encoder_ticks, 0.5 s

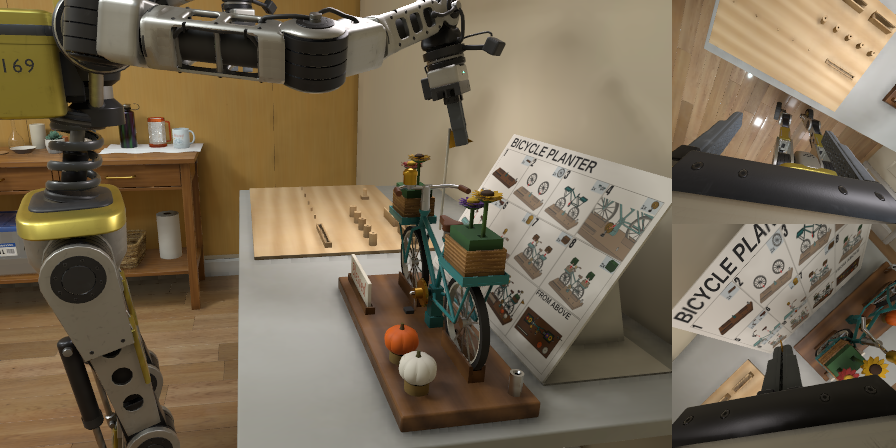R joints 81 37 -65 66 60 -99 69, 597 -323 273, 19 -20 -96, -72 -69 0, 1. L joints 122 53 -96 117 116 -98 65, 355 198 381, 0 0 -100, 0 -100 0, 110. Torso joints 485. Base. Camera 17 -1057 404, 40 86 -30, 91 -42 1
2967,2470,1308,2804,2728,921,2835,1,3432,2648,953,3376,3365,930,2787,110,485,0,0,2048

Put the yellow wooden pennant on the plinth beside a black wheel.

2992,2560,1344,2720,2693,884,2864,0,3432,2647,953,3377,3365,930,2788,110,485,0,0,2048
